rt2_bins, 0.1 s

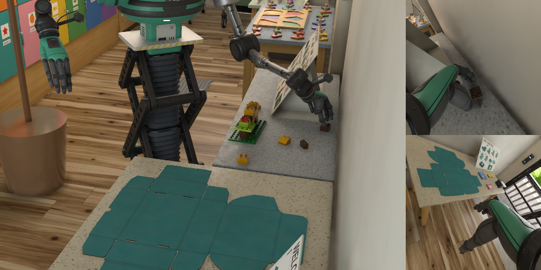R 330 -460 266, 0 0 -100, 100 0 0, 96, tips 15 -12 123, 21 106 124, 4 106 125, -13 107 122, -28 104 102. L 482 437 38, 34 23 -91, 59 -80 2, 48, tips 15 -15 125, 23 -79 126, 6 -79 125, -10 -40 66, -22 -39 60. Base. Camera 1891 -763 843, -81 40 -44, 44 90 2

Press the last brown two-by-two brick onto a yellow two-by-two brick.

0 128 128 128 128 128 128 0 128 128 128 128 128 128 128 128 128 128 128 128 128 128 128 128 128 122 128 128 128 145 128 126 128 128 131 128 128 131 128 128 128 128 128 128 128 128 128 128
